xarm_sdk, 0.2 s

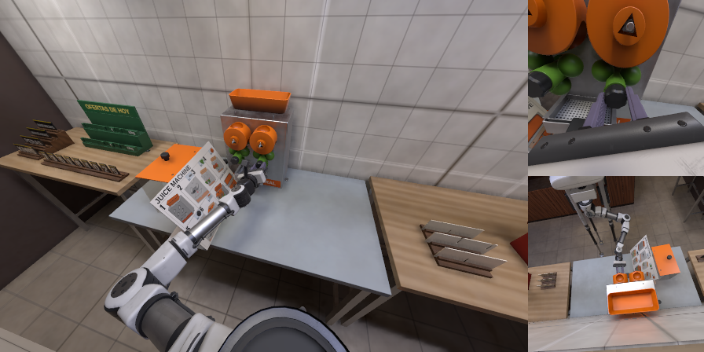R 867 196 227, 99 -6 -11, -1 -92 39, 34. Base. Camera 251 21 714, 74 19 -65, 24 -97 0
arm.set_servo_cartesian([866.6, 196.0, 227.5, 105.9, -66.1, 72.2])
arm.set_gripper_position(267)
base.move(0.0, 0.0, 0.0)

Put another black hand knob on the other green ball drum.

arm.set_servo_cartesian([868.7, 194.8, 227.4, 220.8, -81.2, -41.0])
arm.set_gripper_position(190)
base.move(-0.1, 0.0, 0.0)
